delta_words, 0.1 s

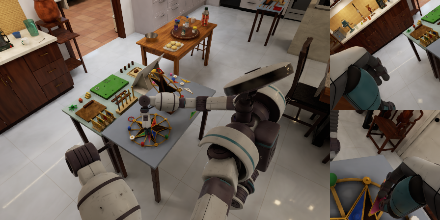R -147 1203 948, 0 100 1, 0 1 -100, 0, tips 21 49 153, 34 71 154, 9 66 154. L -346 750 409, -3 100 2, 79 4 -62, 50, tips 21 -23 153, 34 -93 155, 9 -93 155. Base. Camera 2085, -1 71 70, 100 2 0

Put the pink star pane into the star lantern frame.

R left 4 down 6 away 11 tipnear 1 ccw 10t501508497i498492497m500499500 L right 0 tipaway 0 open 1t500500500i500500500m500500500 B500500500
